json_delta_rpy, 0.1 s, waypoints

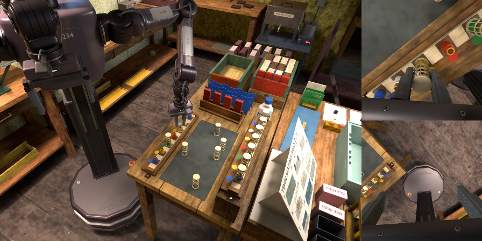R 443 -12 495, 0 0 -100, 0 -100 0, 110. L 237 415 81, 0 0 -100, -13 -99 0, 26. Base. Camera 986 46 864, -66 33 -68, 43 90 2

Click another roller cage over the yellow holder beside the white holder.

{"right": {"position": {"x": 0.0, "y": -0.1, "z": 0.1}, "rotation": {"roll": 0.1, "pitch": -0.1, "yaw": 0.0}}, "left": {"position": {"x": 0.3, "y": 0.1, "z": -0.9}, "rotation": {"roll": -0.4, "pitch": 0.0, "yaw": -0.4}, "grip": 0.33}, "base": {"forward": 0.2, "left": -0.1, "turn_left": -0.1}}
